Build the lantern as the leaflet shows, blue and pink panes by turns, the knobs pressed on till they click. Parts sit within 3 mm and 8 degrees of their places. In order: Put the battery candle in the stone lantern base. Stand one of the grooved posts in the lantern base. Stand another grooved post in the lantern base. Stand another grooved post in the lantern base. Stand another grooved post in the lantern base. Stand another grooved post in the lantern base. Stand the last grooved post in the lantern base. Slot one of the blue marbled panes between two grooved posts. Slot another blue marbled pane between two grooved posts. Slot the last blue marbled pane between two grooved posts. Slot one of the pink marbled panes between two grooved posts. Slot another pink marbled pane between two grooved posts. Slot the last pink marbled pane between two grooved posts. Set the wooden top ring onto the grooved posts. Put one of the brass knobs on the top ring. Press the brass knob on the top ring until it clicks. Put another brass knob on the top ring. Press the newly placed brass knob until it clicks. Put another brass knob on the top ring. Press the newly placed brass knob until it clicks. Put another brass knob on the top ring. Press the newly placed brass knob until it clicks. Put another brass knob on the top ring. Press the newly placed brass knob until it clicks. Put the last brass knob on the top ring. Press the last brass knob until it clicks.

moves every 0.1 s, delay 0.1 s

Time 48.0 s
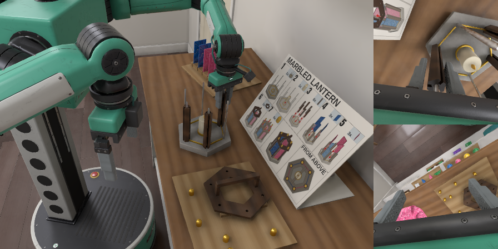C539 R472604362501600500518499598110e392573319 L533653476500600500418500442030e515587566

L499480501
L499466501
L499455501
L500448503500501500500
L501450508500502500505
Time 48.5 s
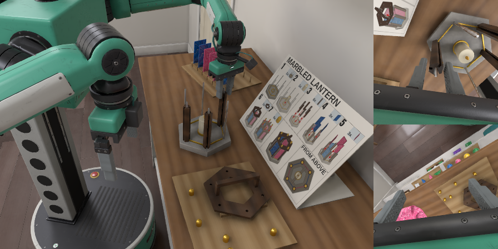C539 R472604362501600500518500598110e392573319 L533640476500600500418500442030e515581566

L504465526500503500500e491482521
L508482545500504500500
L509493555500504500500
L510495556500505500500
L510495555500505500500
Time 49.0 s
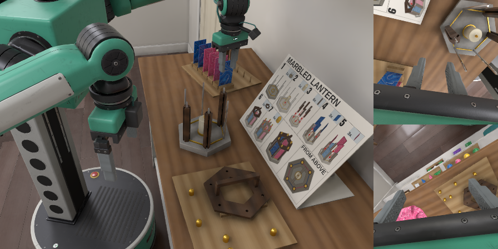C539 R472604362501600500517499598110e392573319 L536625491500600500415500447035e509574580

L509496554500505500500
L509498555501504500500
L510500555501504500500e477504534
L510502555500505500500e476504532
L510504555500505500500
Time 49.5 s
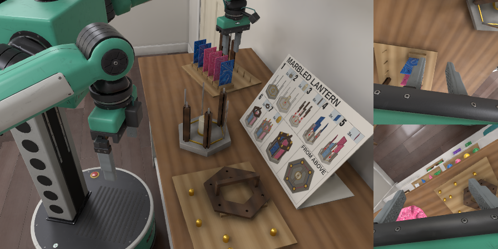C539 R472604362501600500518499598110e392573319 L541624520500600500411500455035e497577601

L509505555500505500500
L509506554500505500500
L509508554501504500500
L509510553501504500500
L510512553500505500500
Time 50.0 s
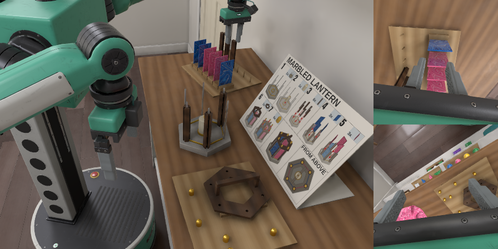C539 R472604362501600500518500598110e392573319 L547628552500600500407500464035e481583618

L509514553500505500500e479504516
L509515552500505499500
L509514551500504499500
L509514549501504500500
L508514545501504500500
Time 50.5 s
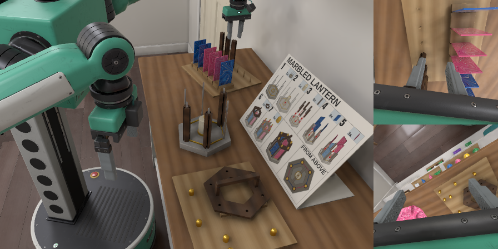C539 R472604362501600500518500598110e392574319 L552635577500600499404500471035e472585625

L506510534500503499500
L503506523500502499500
L501502511
hold
hold
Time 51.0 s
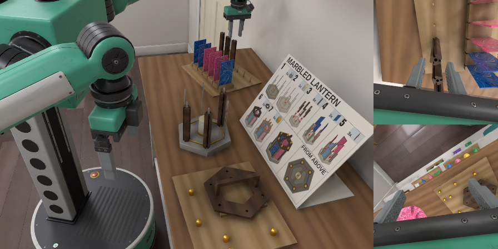C539 R472604362501600500518500598110e392574319 L555640593500600499403500476035e468588627

hold
hold
hold
L499499499
hold
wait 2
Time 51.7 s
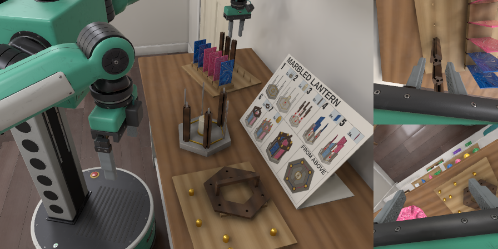C539 R472604362501600500518500598110e392574319 L555640592500600500403500476035e468588627

L498506500
L498514500
L499524500
L499530500
L499529501
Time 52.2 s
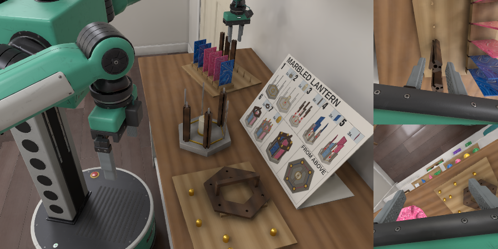C539 R472604362501600500518500598110e392574319 L555648592500600500403500476035e468589627

L499524501e503503499
L499517500e503501499
L499510500
L499505500
hold
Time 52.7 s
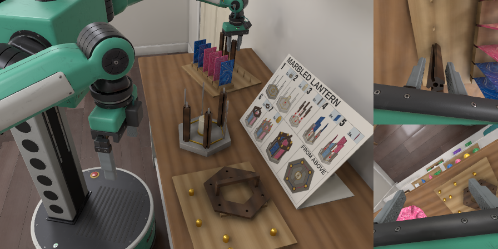C539 R472604362501600500518500598110e392573319 L555658593500600500403500476035e469591627

hold
L499499500500500500464
hold
hold
hold
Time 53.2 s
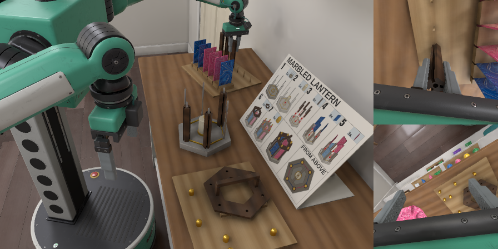C539 R472604362501600500518500598110e392573319 L555658593500600500403500476021e469591627

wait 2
L499490500
L499479499
L499466496
L499458490500499500500
L499460473500497500500
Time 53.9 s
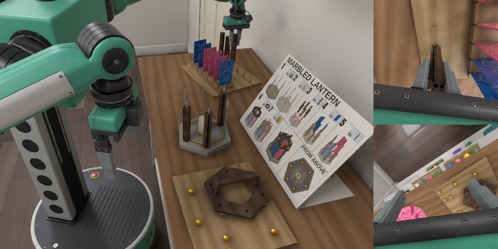C539 R472604362501600500518500598110e392573319 L555648592501600500403501476021e468590627

L500468459500496500500
L501473451500496500500e522489485
L501473451500496501500e525488482
L500472451500496500500e524487481
L500473451500496500500
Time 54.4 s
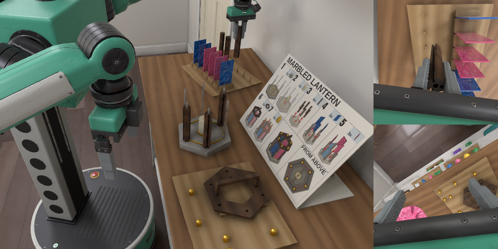C539 R472604362501600500518500598110e392573319 L556631567500600500405500468021e479583620

L499473451500496500500
L499474451499497500500
L498476450499497500500
L497477450500496500500
L495480449500496500500
